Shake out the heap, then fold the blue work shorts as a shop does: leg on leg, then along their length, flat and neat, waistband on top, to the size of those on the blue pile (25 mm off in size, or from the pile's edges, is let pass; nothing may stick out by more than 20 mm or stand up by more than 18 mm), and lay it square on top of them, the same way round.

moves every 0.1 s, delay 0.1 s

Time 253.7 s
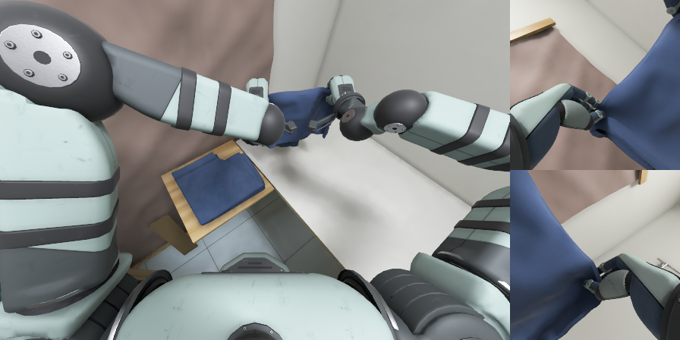C558 R555578365513572568497432573000t518536603i517552607m500546605r489540602e608551279 L504578363505573569502568427000t514462602i518449606m502453605r490457603e456522289 E500557

B495467581
B496467582
Rm504488494 B495468582
B495469579
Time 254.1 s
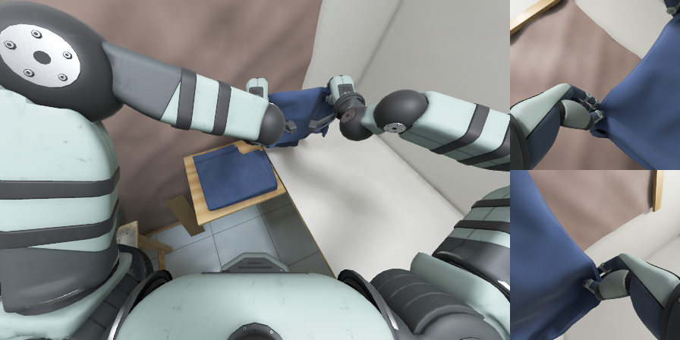C558 R555578365513572568497432573000t519536603i517552607m502546605r489540602e608551279 L504578363505573568502568427000t513462602i518449606m501453605r490457603e456522289 E500557

B495471574
Rt499535475 B496473569
B496476562
B496479553
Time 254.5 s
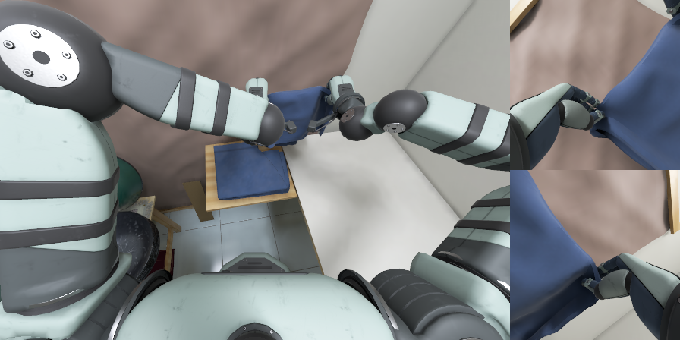C558 R555578365513572568497432573000t521536603i517552607m507546605r489540602e608551280 L504578363505573568502568427000t513462602i518449606m501453605r490457603e456522289 E500557

B497483543
B498487532
B498492521
B499496509
